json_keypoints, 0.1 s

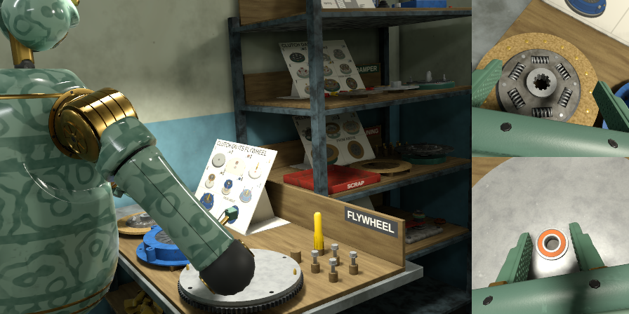R 432 -166 79, 71 5 -70, 9 -100 2, 45. L 571 426 145, 76 1 -65, 2 -100 0, 110. Base. Camera -384 -945 577, 72 67 -19, 67 -74 -7
{"right": {"points": [346.6, -172.5, 163.5, 428.6, -133.9, 78.4, 434.7, -199.0, 79.8]}, "left": {"points": [479.8, 424.2, 223.1, 572.4, 361.0, 145.2, 570.2, 490.9, 145.6]}, "base": [0.0, 0.0, 0.000]}

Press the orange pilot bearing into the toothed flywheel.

{"right": {"points": [337.5, -174.1, 159.1, 426.9, -133.7, 82.6, 432.8, -198.9, 83.1]}, "left": {"points": [480.0, 424.1, 223.2, 572.5, 360.9, 145.4, 570.3, 490.9, 145.8]}}
